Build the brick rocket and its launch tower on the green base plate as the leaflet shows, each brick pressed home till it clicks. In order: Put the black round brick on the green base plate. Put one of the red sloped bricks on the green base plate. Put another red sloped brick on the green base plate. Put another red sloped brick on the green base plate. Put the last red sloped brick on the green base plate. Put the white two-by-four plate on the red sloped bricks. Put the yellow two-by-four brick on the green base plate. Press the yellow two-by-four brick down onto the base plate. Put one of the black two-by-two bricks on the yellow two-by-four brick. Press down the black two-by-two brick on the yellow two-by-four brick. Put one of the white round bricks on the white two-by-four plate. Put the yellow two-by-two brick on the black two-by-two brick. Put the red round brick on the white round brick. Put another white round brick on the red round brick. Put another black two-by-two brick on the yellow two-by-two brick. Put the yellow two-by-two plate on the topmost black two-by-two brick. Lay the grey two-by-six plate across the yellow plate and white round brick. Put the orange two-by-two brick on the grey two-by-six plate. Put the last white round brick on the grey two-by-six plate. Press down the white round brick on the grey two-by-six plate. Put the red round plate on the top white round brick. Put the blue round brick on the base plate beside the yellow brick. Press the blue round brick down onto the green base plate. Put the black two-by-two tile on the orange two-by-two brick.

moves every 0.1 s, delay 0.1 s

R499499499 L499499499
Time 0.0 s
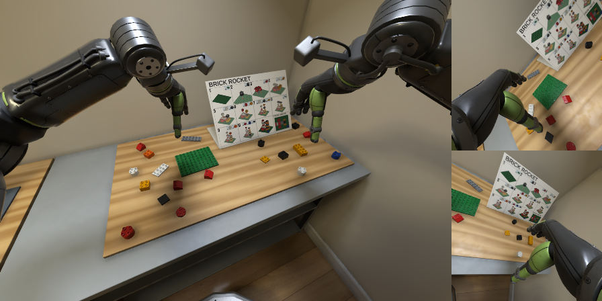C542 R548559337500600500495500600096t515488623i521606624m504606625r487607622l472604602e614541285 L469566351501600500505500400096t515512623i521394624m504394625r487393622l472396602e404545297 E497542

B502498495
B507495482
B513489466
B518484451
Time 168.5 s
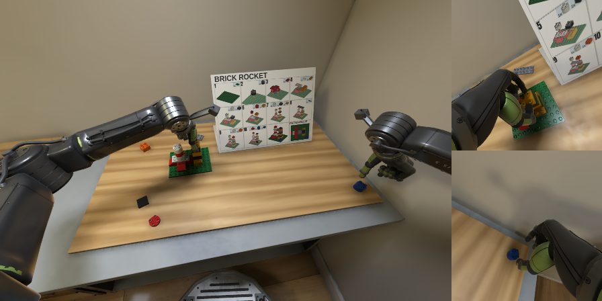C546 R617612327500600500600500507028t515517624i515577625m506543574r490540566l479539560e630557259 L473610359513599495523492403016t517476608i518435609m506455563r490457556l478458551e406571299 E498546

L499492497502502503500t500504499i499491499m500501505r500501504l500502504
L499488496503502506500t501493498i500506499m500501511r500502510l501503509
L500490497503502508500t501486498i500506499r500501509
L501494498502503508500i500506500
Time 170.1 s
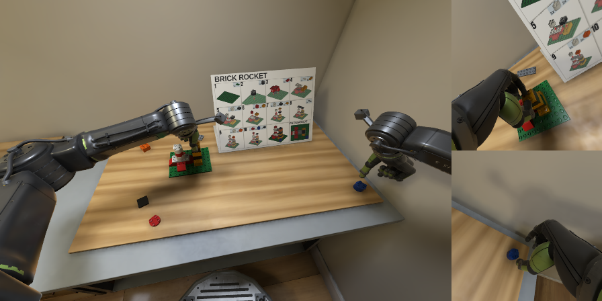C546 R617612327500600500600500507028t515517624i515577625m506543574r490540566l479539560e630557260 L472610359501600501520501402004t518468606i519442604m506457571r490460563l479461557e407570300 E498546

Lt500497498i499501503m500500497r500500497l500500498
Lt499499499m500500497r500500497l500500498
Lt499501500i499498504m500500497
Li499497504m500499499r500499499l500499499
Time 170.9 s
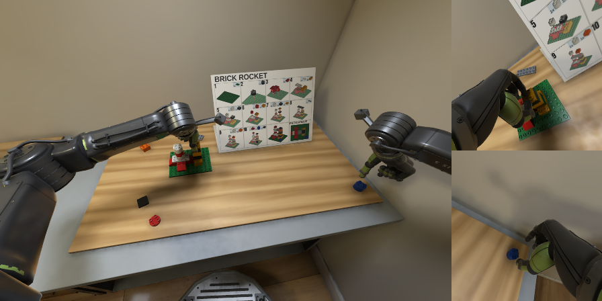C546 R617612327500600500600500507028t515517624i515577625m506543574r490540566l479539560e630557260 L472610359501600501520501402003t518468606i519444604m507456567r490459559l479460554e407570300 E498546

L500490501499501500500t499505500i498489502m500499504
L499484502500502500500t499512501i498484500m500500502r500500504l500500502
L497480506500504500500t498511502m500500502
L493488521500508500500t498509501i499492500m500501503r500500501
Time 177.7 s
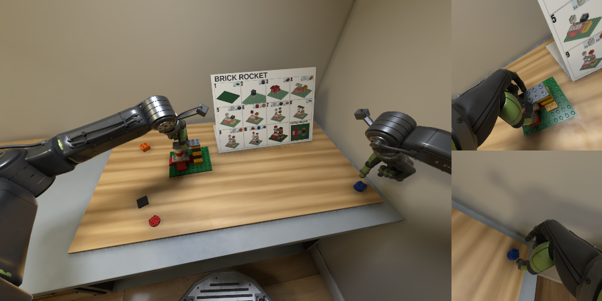C546 R617612327500600500600500507028t515517624i515577625m506543574r490540566l479539560e631557259 L465608358512599497523494403018t518476607i518432608m507455563r490458556l478458551e399569295 E498546

L499488497502501506500t501494500i500505500m500502512r500501510l501503509
L500490497502501508500t501488499i500508500
L500494498502501508500t500496499i500501499r500501506
L500498499501501505500t500497498i500502498m500499500r499500500l500499500
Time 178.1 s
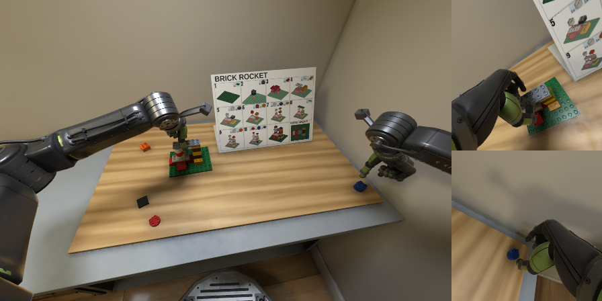C546 R617612327500600500600500507028t515517624i515577625m506543574r490540566l479539560e631557259 L465605358504600499522498403014t518474607i517433608m507457573r490460564l479461558e401567297 E498546

L499501499t500501500i501505500m499500500r500500501l500499500
L499504499i500504501
L499506499t500498501i500504501m500500501r500500501l500500501
L499506499t500496500
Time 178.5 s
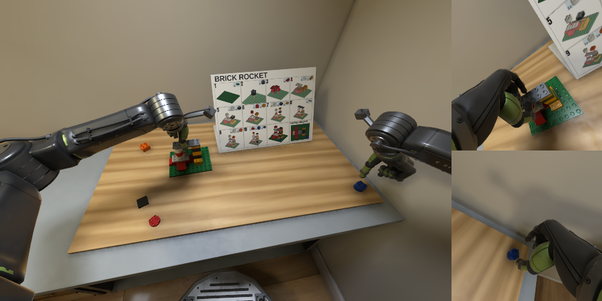C546 R617612327500600500600500507028t515517624i515577625m506543574r490540566l479539560e631557259 L465606357500600499521499402010t518472606i518437608m506457574r490460566l479461559e402567297 E498546

L499506499t500499499i500502499
L499508498t500497498i501504498m500500498r500500498l500500499
L499511497t500495497i501507498m500500497r500500497l501500497
L499513496t501493498m500500497r500500497
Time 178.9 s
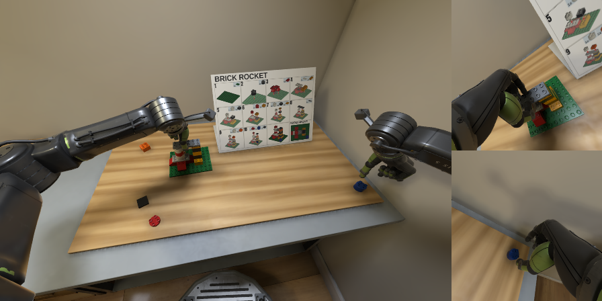C546 R617612327500600500600500507028t515517624i515577625m506543574r490540566l479539560e631557259 L464607358500600500522500402008t518470606i518438606m506456574r490460566l478461559e402568297 E498546

L499514496m500500497r500500497l501499497
L499517497m500500497r500500497l501500498
L498519497m500500497r500500497l500500498
L498521497m500500497r500500497l500500498
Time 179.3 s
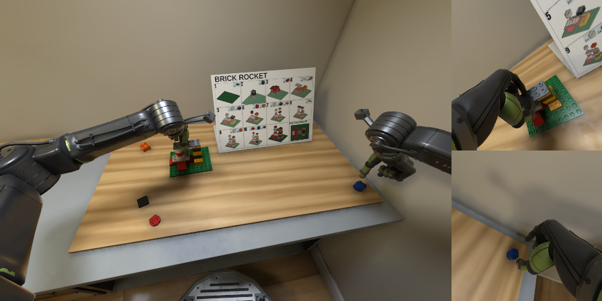C546 R617612327500600500600500507028t515517624i515577625m506543574r490540566l479539560e630557260 L464609358500600501522501402005t518468605i519441604m506457570r490460563l479460556e402569297 E498546

L498523497e499506498
L498523497t500496499m500500497r500499497l500499498e500505499
L498523498
Lm500500497r500499498l500499498
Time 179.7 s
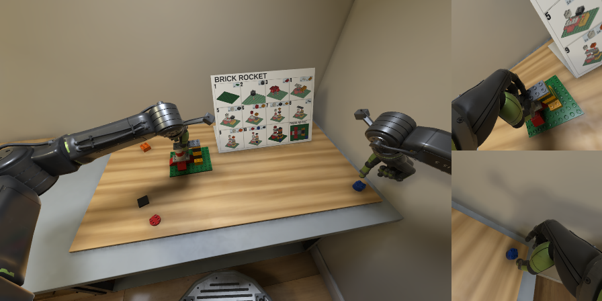C546 R617612328500600501600500507028t515517624i515577625m506543574r490540566l479539560e630558261 L464609359501600503521503402004t518467605i519440603m507456566r490460559l479460553e401569298 E498546

hold
L498521498t500497500m500499499r500499499
L499510500t500498500i500502503m500500502r500500501l500500501
L500498501t499501501i499499504m500500506r500502503l500501503
L501493501t499503501i499496504m500502508r500501506l501502507
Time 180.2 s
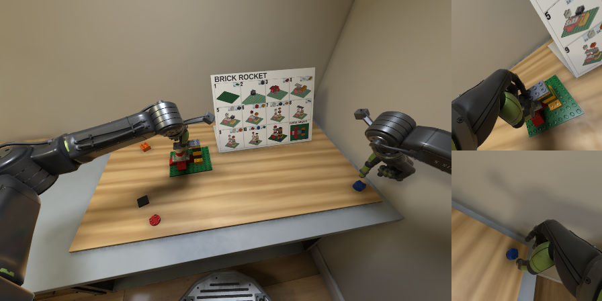C546 R617612328500600500600500507028t515517624i515577625m506543574r490540566l479539560e630558260 L464609358500600502521501402004t518467605i519441603m507456564r490459557l478459552e401568298 E498546

L501491500t499503501i499494503m500501507l500501504
L500487499i499495502m500501504r500500504
L499484498t500501500i500498501m500499503l500500502
L499485499r500500502
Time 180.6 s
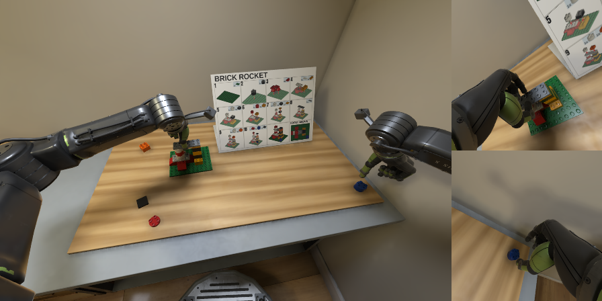C547 R617612327500600500600500507028t515517624i515577625m506543574r490540566l479539560e631557259 L465605358500600499521499402008t517470607i518436608m507458572r490460563l478460557e402566297 E498546

L499489499i500501500r500500502l501501502
L499494499
hold
hold
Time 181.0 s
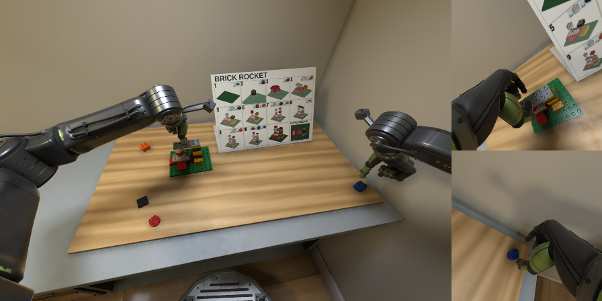C546 R617612327500600500600500507028t515517624i515577625m506543574r490540566l479539560e631557259 L465601358500600499522499402009t517471606i518436608m507457574r490460566l479461559e402564298 E498546

Lt500500501i499499502
Lt501507509i498491511
Lt501522517i497475517
Lt500531516i498467513
Lt500529509i500473505
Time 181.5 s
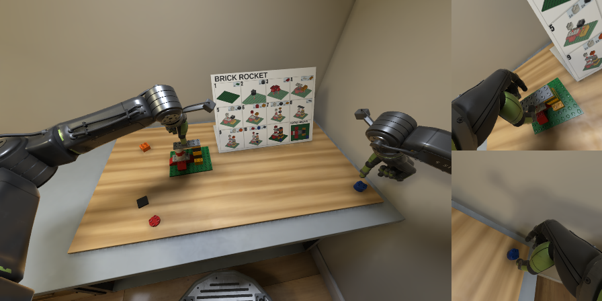C546 R617612327500600500600500507028t515517624i515577625m506543574r490540566l479539560e631557259 L465601358500600499521499402032t519484620i514418624m507457574r490460566l479461559e402564298 E498546

Lt498522500
Lt497511498i501493498
Lt497506498
hold
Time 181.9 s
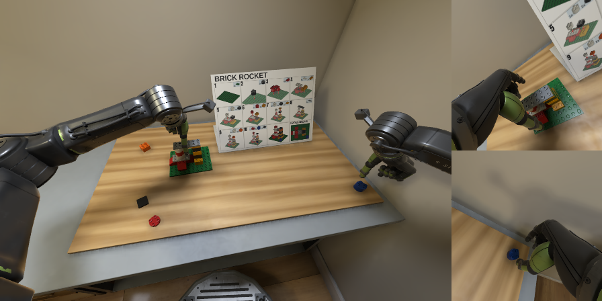C546 R617612327500600500600500507028t515517624i515577625m506543574r490540566l479539560e631557259 L465601358500600499521499402069t516511623i515397624m507457574r490460566l479461559e402564298 E498546

L499497499t500490501i500508501
L498488500500498500500t500483502i500518502
L495477501500495500500t500484501i500517501
L484472504500492500500t500488500i500514500e498484500
